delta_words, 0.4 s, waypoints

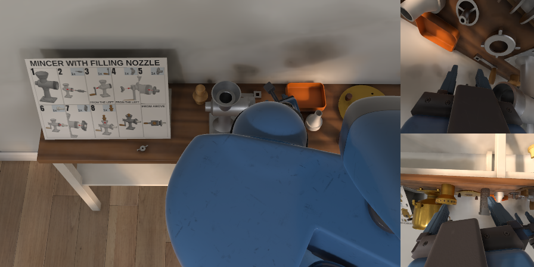R 568 1319 398, 9 58 81, -97 22 -5, 94. L 253 1301 675, 1 75 66, -93 24 -27, 45. Base. Camera 1424, 1 92 40, 100 -1 0

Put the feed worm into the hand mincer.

R away 1 L left 8 down 39 away 49 tipnear 6 ccw 36 tipleft 9 B500500500
